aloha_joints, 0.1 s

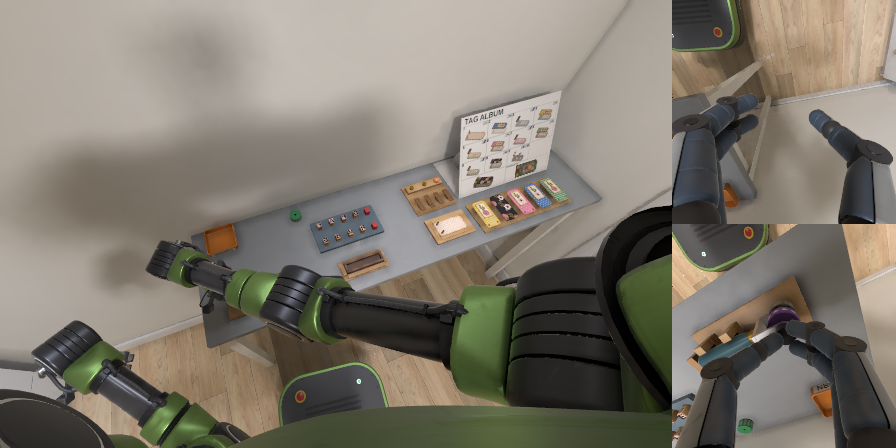R joints -55 44 33 -14 -115 -23, 419 219 100, 0 1 -100, 25 97 1, 4, tips 0 -9 143, 12 11 146, -12 12 146. L joints 46 -13 119 -23 -73 -144, 293 502 132, 0 0 -100, 15 99 0, 51, tips 0 34 145, 12 -33 146, -12 -33 146. Torso joints 782. Base. Camera 98 -12 922, 50 -12 -86, -22 -98 0
[0.807, -0.232, 2.075, -0.397, -1.266, -2.520, 0.40, 0.000, 0.034, 0.145, 0.012, -0.033, 0.146, -0.012, -0.033, 0.146, -0.954, 0.776, 0.584, -0.245, -2.001, -0.396, 0.03, 0.000, -0.009, 0.143, 0.012, 0.011, 0.146, -0.012, 0.012, 0.146, 0.782, 0.000, 0.000, 0.000]

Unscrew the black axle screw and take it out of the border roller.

[0.806, -0.231, 2.075, -0.397, -1.268, -2.520, 0.40, 0.000, 0.034, 0.145, 0.012, -0.034, 0.147, -0.012, -0.034, 0.147, -1.015, 0.647, 0.808, -0.567, -1.868, -0.988, 0.00, 0.000, 0.002, 0.138, 0.012, 0.000, 0.141, -0.012, 0.002, 0.141, 0.782, 0.000, 0.000, 0.000]
